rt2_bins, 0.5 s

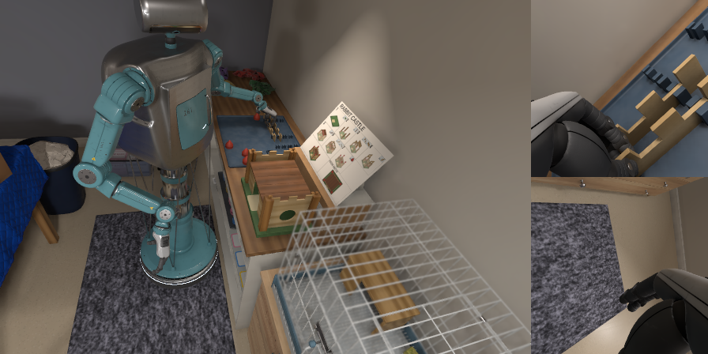R 156 -361 732, -53 -18 -83, 74 -57 -35, 96, tips 15 -12 123, 21 106 124, 4 106 125. L 222 705 842, 5 5 -100, -80 -60 -7, 1, tips 15 -38 124, 21 -54 125, 4 -54 125. Base. Camera 678 -838 1774, -20 73 -65, 91 38 15

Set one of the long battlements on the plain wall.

0 128 128 128 128 128 128 0 128 128 128 128 128 128 128 128 128 128 128 136 128 128 128 255 128 127 128 128 128 128 128 129 127 128 128 128
